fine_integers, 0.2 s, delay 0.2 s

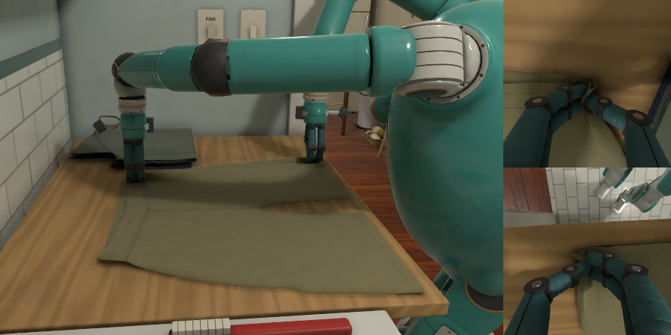R 363 -71 16, -2 3 -100, -63 78 3, 0, tips 0 -5 141, 12 7 144, -12 7 144. L 627 277 17, -2 2 -100, 63 -78 -3, 0, tips 0 5 140, 12 -7 144, -12 -8 144. Base. Camera -124 1050 412, 48 -81 -33, -86 -52 2
36264,-7112,1628,10426,-29544,-470,0,0,-465,14067,1152,681,14400,-1151,696,14412,62719,27720,1728,-29400,-10334,236,0,0,510,14040,1152,-746,14384,-1151,-762,14381,0,0,0

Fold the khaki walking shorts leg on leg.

36227,-6983,1842,10414,-29532,-471,0,0,1611,12768,1151,-1178,13413,-1151,-1168,13423,62627,28038,1683,-29375,-10337,245,0,0,-1605,12780,1151,1246,13423,-1152,1105,13470,-5,-19,2
